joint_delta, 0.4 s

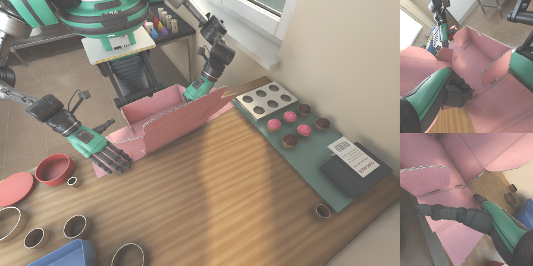R joints 10 50 -20 117 49 -64 0, 431 -213 846, -5 -3 -100, 83 56 -6, 96, tips 114 8 68, 27 143 97, 5 153 102, -17 145 97, -38 123 85. L joints 30 38 -28 105 75 -83 -57, 444 136 896, 10 1 -99, 1 100 1, 0, tips 16 -39 124, 21 -51 126, 4 -50 122, -12 -48 120, -27 -48 109. Torso joints 294. Base. Camera 864 -83 1397, -51 29 -81, 50 87 0

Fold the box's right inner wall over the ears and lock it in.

R498497497494497506497499t500500500i500500500m500500500r500500500l500500501 L501498498492500499497500t504464481i497525487m501507498r501504498l500500500 B500500500
